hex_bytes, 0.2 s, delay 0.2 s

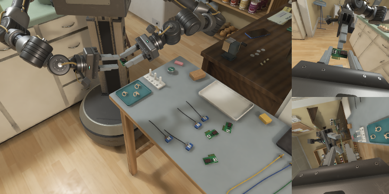R -124 549 702, 88 25 39, -23 97 -10, 32. L -85 553 719, -86 33 -39, -41 -1 91, 49. Camera 1572, -1 73 68, 100 1 0

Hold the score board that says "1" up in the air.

800800800800800800B578557FD85F81380A80EA3D
